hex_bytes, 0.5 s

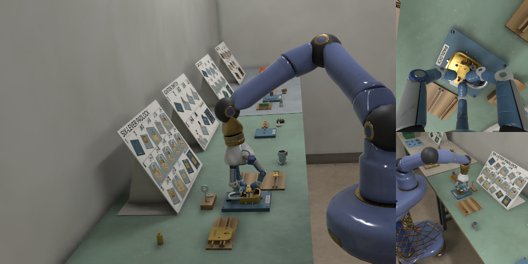R 90 573 1371, 15 99 -3, -97 16 17, 17, tips 0 -19 133, 13 9 132, -12 9 132. Base. Camera 617, -3 27 96, 99 10 0

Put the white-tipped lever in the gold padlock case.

8207F8815818804802E82800800800800800800800800800800800800
